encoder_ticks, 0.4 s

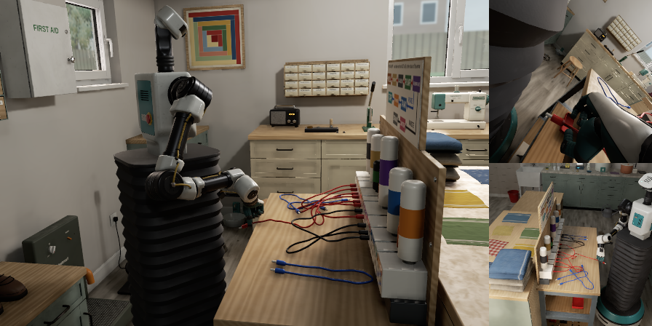R joints -37 15 127 41 -55 -50, 226 -187 -5, 11 4 -99, 65 75 10, 11, tips 17 29 107, 18 65 108, 7 44 74, -10 40 66, -22 39 60. Torso joints 425. Base. Camera -635 -1465 593, 54 82 -22, 83 -56 -4
1626,2224,3492,2519,1419,1476,11,17,29,107,18,65,108,7,44,74,-10,40,66,-22,39,60,425,0,0,2048

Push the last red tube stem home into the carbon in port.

1631,2221,3461,2546,1435,1435,11,17,29,107,18,65,108,7,44,75,-11,40,66,-21,39,60,425,0,0,2048
